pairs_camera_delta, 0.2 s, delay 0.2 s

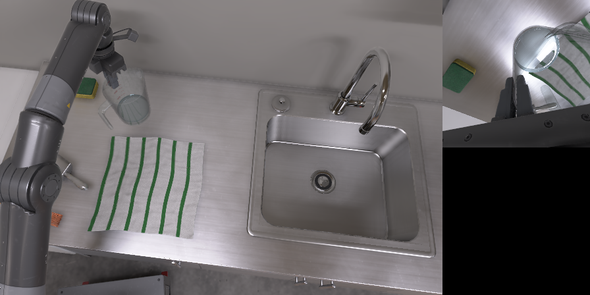R -315 -188 987, -4 53 85, 77 56 -31, 5. Camera 995, 1 -41 -91

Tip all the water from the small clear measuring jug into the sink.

position x=+22 y=+14 z=-8 rotation rx=-0.7 ry=-0.8 rz=-2.2 grip=-5
